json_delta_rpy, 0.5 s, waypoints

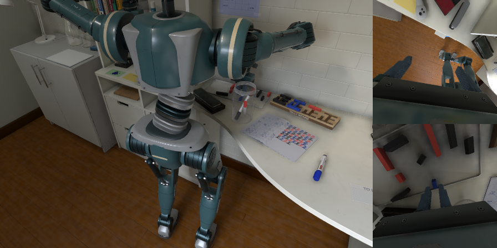R 441 -175 50, 0 0 -100, -29 -96 0, 19. L 313 337 355, 0 0 -100, 0 -100 0, 110. Base. Camera -684 -364 756, 71 33 -63, 38 -92 -5

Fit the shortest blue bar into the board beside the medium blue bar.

{"right": {"position": {"x": -1.6, "y": 0.2, "z": -24.3}, "rotation": {"roll": 0.1, "pitch": 0.0, "yaw": 1.0}}, "left": {"position": {"x": 0.0, "y": -0.1, "z": -0.1}}, "base": {"forward": 0.0, "left": 0.1, "turn_left": 0.0}}
